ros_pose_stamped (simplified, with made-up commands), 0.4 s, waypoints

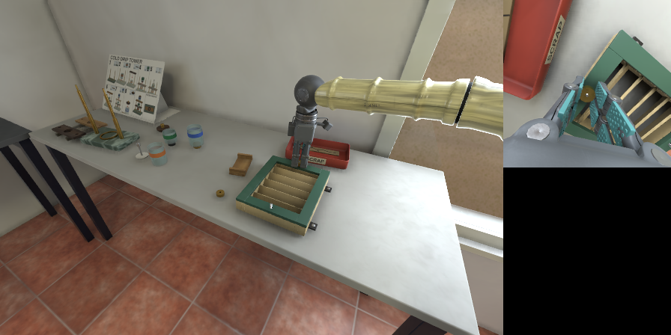R 792 -13 65, 0 0 -100, -100 -2 0, 22. Base. Camera 136 17 497, 79 16 -59, 20 -98 0
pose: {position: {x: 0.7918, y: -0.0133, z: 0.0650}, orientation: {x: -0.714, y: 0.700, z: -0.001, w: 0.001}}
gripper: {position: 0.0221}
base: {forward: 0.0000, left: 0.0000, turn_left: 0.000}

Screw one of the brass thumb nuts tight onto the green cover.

pose: {position: {x: 0.7918, y: -0.0124, z: 0.0664}, orientation: {x: -0.707, y: 0.707, z: -0.001, w: 0.002}}
gripper: {position: 0.0401}
base: {forward: 0.0001, left: 0.0000, turn_left: -0.001}
